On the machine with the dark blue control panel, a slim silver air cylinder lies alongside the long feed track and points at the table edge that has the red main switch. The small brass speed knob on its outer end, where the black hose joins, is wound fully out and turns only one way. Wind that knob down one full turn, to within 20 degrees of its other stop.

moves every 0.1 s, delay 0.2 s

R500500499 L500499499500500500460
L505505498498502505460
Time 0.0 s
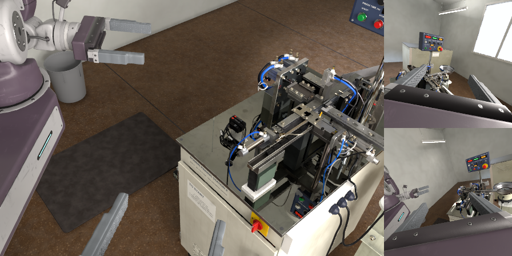C544 R495596319524514596596511474110e455529267 L478613443600507494493504400110e409545454

L513513496495506513460
L523524493492510523460
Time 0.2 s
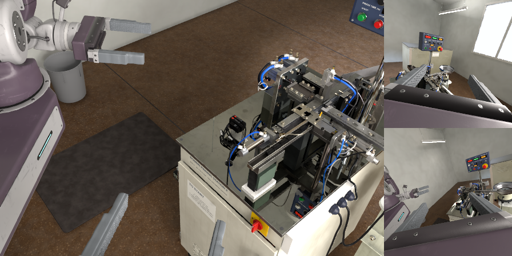C544 R495596319524514596596511474110e456529267 L478614443599509493492502400083e410544453

L531533491490513532460
L533538491490513536471
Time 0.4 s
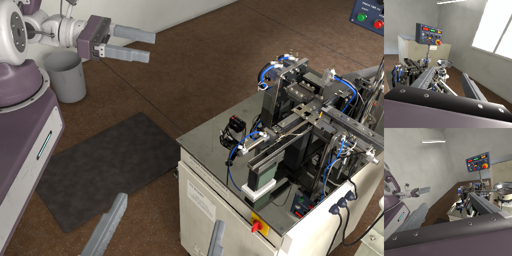C544 R495596319524514596596511474110e455529267 L483618442596524484485495401044e418539451

L532537491491509536500
L530534492495505534500
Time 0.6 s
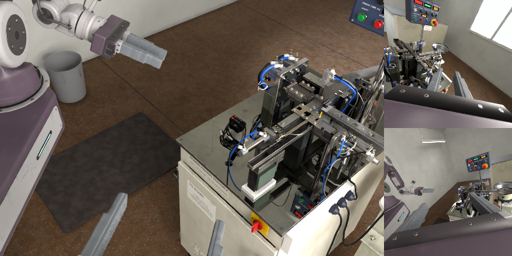C544 R495596319524514596596511474110e456529267 L490627439584546472478483404015e430533446

L528531492498503531500
L526528493501500529500
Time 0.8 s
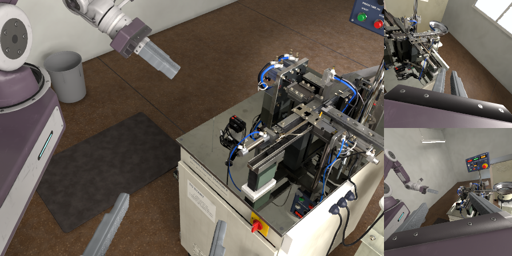C544 R495596319524514596596511474110e456529267 L497634438569564466478474406015e441530441

L525527493503498526500
L525526494506496522500
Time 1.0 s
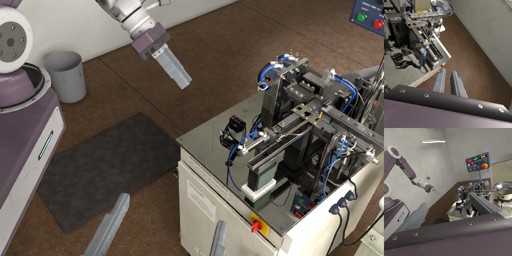C544 R495596319524514596596511474110e455529267 L504642436550580467485470406015e450530436

L524525495508494519500
L524524495509493516500
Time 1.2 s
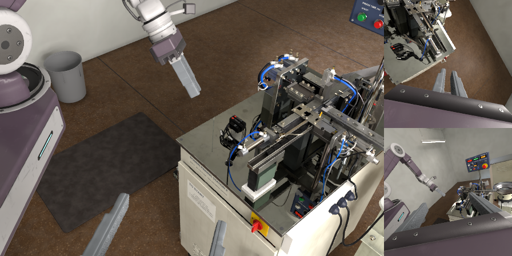C544 R495596319524514596596511474110e455529267 L509648434538588472492473404015e459532432

L524523496510493514500
L523523496510493511500
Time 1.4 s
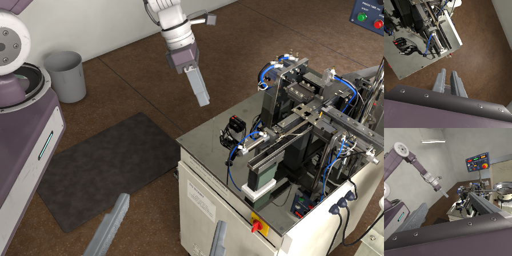C544 R495596319524514596596511474110e455529267 L513652434530593478497478403015e466535427

L523522495510493508500
L523522495510493505500
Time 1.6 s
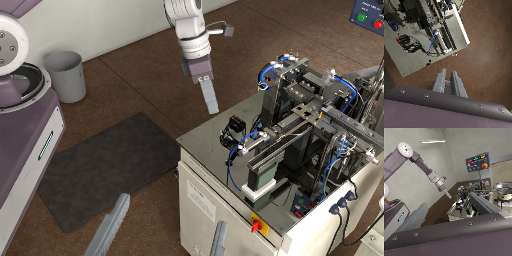C544 R495596319524514596596511474110e455529267 L520658432522597488504487401015e472539423

L523521495511493503500
L520518495509494502500
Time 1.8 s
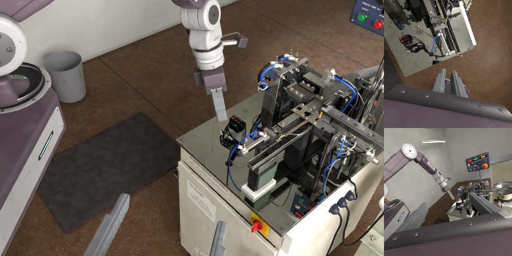C544 R495596319524514596596511474110e455529267 L524662432519598494508492401015e477543419

L515514496507495500500
L508508498504496500500
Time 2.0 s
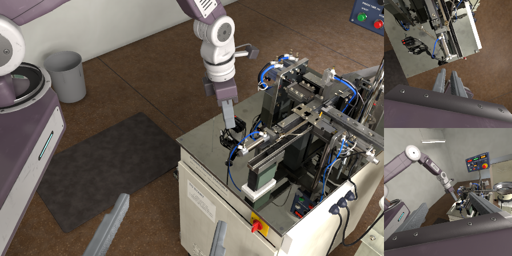C544 R495596319524514596596511474110e455529267 L529666430518598502512500401015e481548415

L503502499502498499500
hold
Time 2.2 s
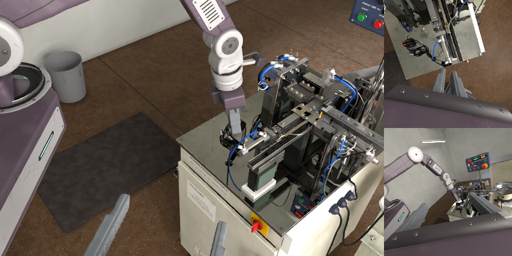C544 R495596318524514596596511474110e455529267 L531668430518598506515503401015e483550413

hold
hold
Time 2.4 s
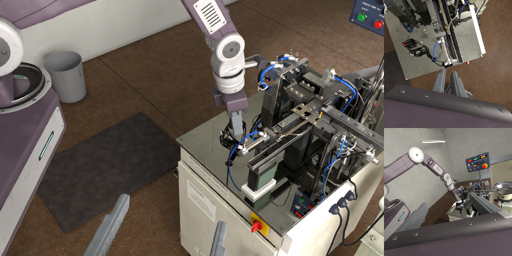C544 R495596319524514596596511474110e455529267 L531668430518598506516503401015e483550412

hold
hold
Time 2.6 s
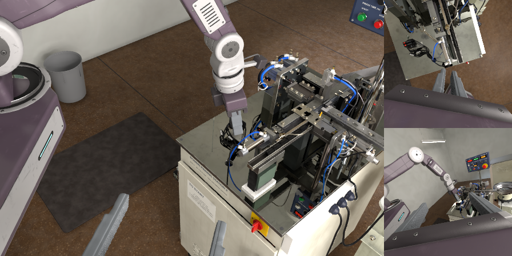C544 R495596319524514596596511474110e455529267 L531668430518598506516503401015e483550412

L497499500
hold
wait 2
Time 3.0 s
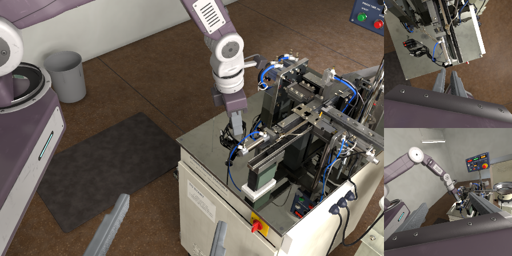C544 R495596319524514596596511474110e455529267 L531668430518598506516503401015e483550413

L506509502499500504500
L512518504498500507500
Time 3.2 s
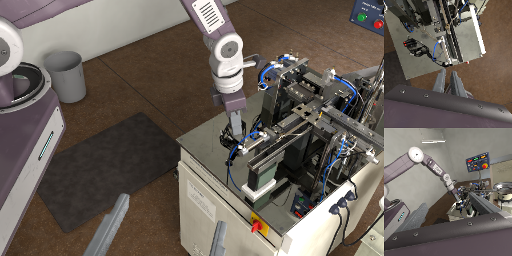C544 R495596319524514596596511474110e455529267 L531668430518598506516503401015e483550413

L513523504497500508500
L512523503497500508500
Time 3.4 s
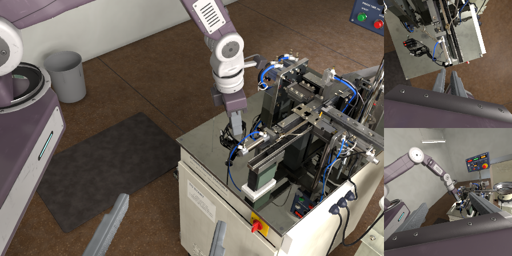C544 R495596318524514596596511474110e455529267 L533672430513599505515503401015e485557413

L509523503497500508500
L505520502497500507500
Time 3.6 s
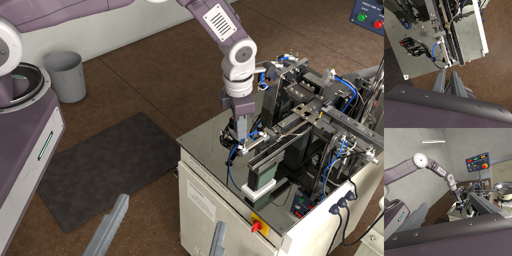C544 R495596319524514596596511474110e455529267 L536677431507600503515502401015e487566414

L502515501498500504500
L501510500
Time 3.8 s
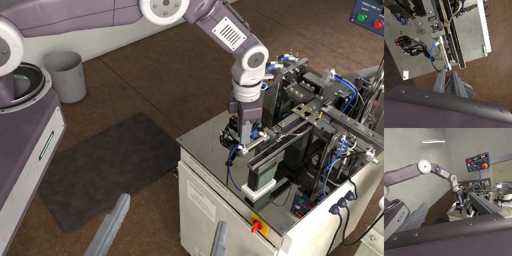C544 R495596319524514596596511474110e455529267 L537682432500600500515500401015e487577414

L500505500
hold
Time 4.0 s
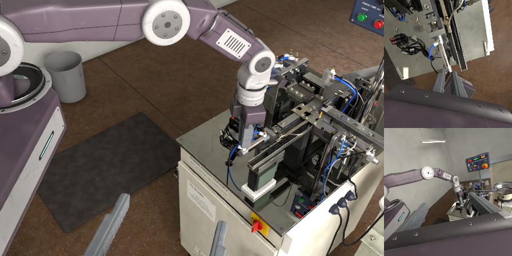C544 R495596319524514596596511474110e455529267 L538684432499600500515500401015e487583414

hold
hold
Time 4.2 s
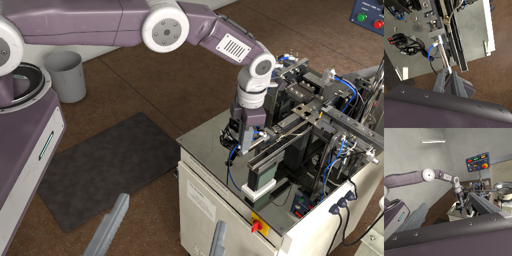C544 R495596319524514596596511474110e455529267 L538685432499600500515500401015e487583414

hold
L499499500500500500485
hold
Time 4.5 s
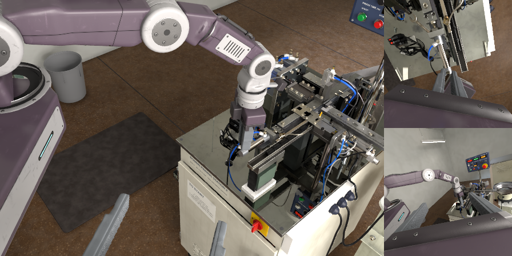C544 R495596319524514596596511474110e455529267 L538685432499600500515500401015e487583414

hold
hold
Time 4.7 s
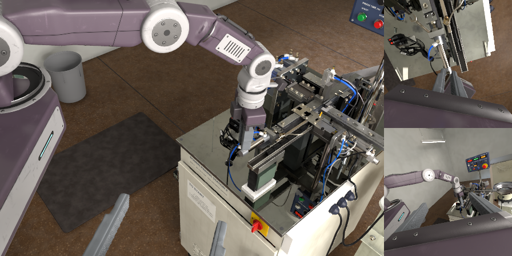C544 R495596318524514596596511474110e455529267 L538685432499600500515500401006e487584414

L499499500500501500500
L499498500500508500500
L499498500500518499500
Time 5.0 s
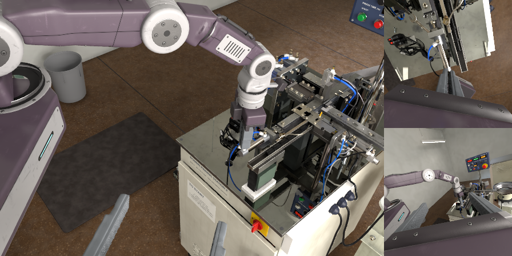C544 R495596318524514596596511474110e455529267 L538685432499600500515500401006e487584414

L499498500500534499500
L499498500500547500500
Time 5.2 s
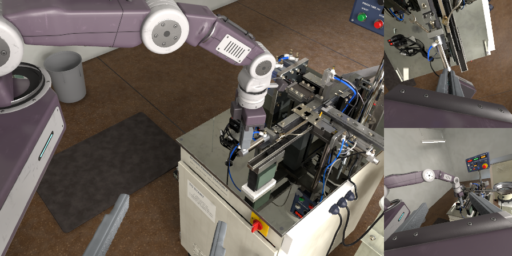C544 R495596319524514596596511474110e455529267 L538685432499600500503500400006e487583414

L499498500500553500500
L499498500500554500500
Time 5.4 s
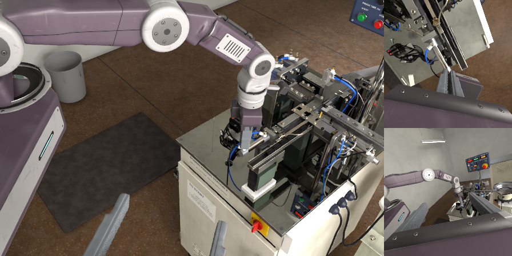C544 R495596319524514596596511474110e455529267 L538685432500600500479500402006e487583414

L499498500500554500500
L499498500500555500500
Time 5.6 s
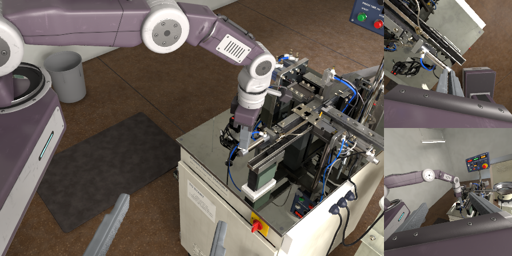C544 R495596319524514596596511474110e455529267 L538685432499600500436500423006e487583414

L499498500500555499500
L499498500500555500500
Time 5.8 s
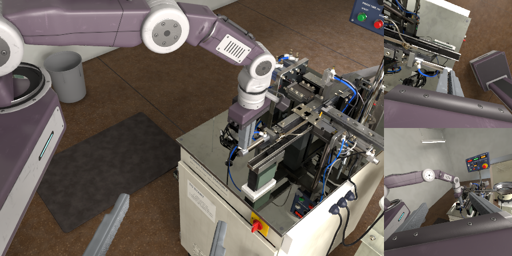C544 R495596319524514596596511474110e455529267 L538685432499600500411499454006e487584413

L499498500500554500500
L498498500500554500500
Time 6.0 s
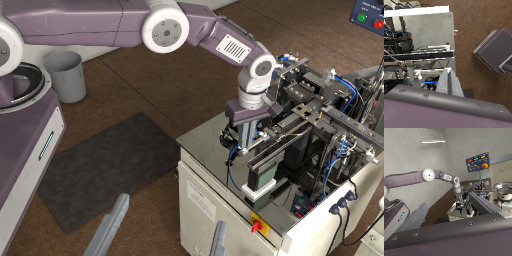C544 R495596319524514596596511474110e455529267 L538685432500600500402500482006e487583414

L498498500500555500500
L498498500500555500500
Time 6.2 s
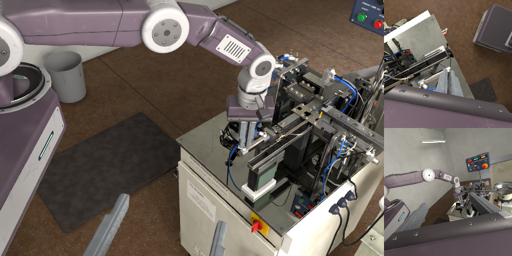C544 R495596319524514596596511474110e455529267 L538685432500600500402500521006e487583414

L498498500500555500500
L498498500500555500500
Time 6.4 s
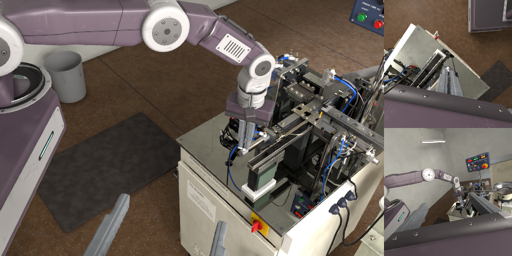C544 R495596319524514596596511474110e455529267 L538685432500600500418500558006e487582414

L498498500500555500500
L498498500500554500500
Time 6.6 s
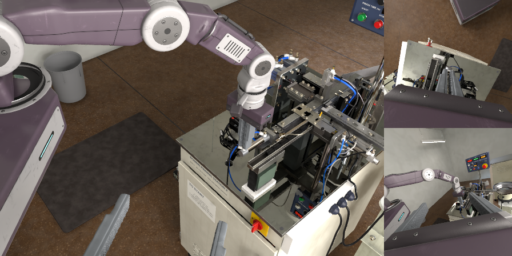C544 R495596319524514596596511474110e455529267 L538685432500600500456500590006e487582414

L498498500500554500500
L498498500500555500500
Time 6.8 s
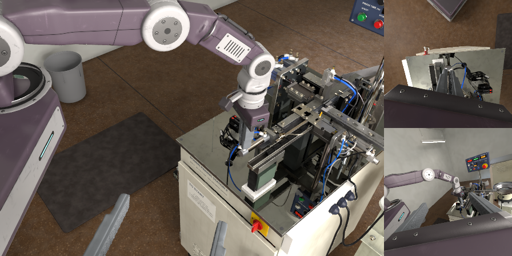C544 R495596319524514596596511474110e455529267 L538685432500600500484500599006e487582414

L498498500500555500500
L498498500500555500500
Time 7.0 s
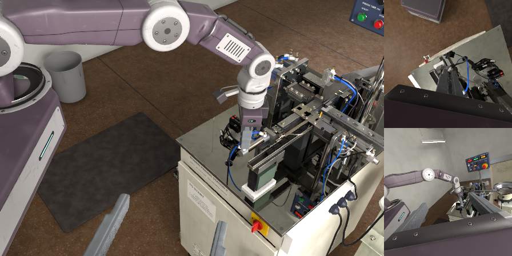C544 R495596319524514596596511474110e455529267 L538685432500600500523500597006e487583414

L498498500500555500500
L498498500500554500500
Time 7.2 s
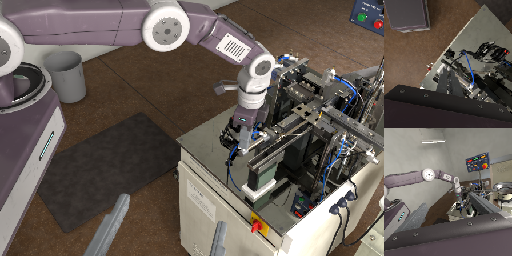C544 R495596319524514596596511474110e455529267 L538685432500600500567501574006e487583414

L498498500501554500500
L498498500500555500500
